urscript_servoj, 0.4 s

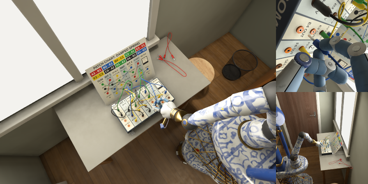R joints -36 31 17 121 -107 40 137, 496 321 102, 75 9 -66, 65 9 75, 15, tips 0 28 102, 9 -1 142, -10 -1 142. Torso joints 458. Base. Camera 324 579 995, 30 -22 -93, -58 -82 1
servoj([-0.6236, 0.5378, 0.2984, 2.1101, -1.8730, 0.6987, 2.3882])
rq_move(227)
set_thumb([0.000, 0.028, 0.102])
set_index([0.009, -0.001, 0.142])
set_middle([-0.010, -0.001, 0.142])
set_torso([0.458])
set_base([0.000, 0.000, 0.0000])

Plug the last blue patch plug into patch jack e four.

servoj([-0.6253, 0.5382, 0.3005, 2.1163, -1.8775, 0.7027, 2.3958])
rq_move(218)
set_index([-0.013, -0.002, 0.128])
set_middle([0.013, -0.002, 0.128])
